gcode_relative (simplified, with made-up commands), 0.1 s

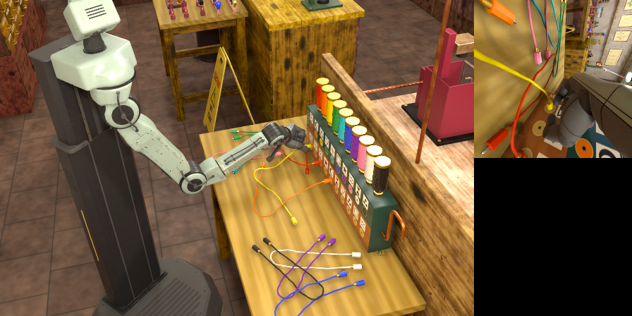R 364 652 64, 55 57 -60, -77 63 -11, 13, tips 22 34 128, 23 79 130, 8 52 89, -14 49 79. Base. Camera 1251 -811 1331, -52 60 -61, 78 62 -6

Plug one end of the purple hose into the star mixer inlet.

G91 G1 X5.7 Y-10.9 Z1.7 A-1.4 B1.7 C-3.9 S13.2
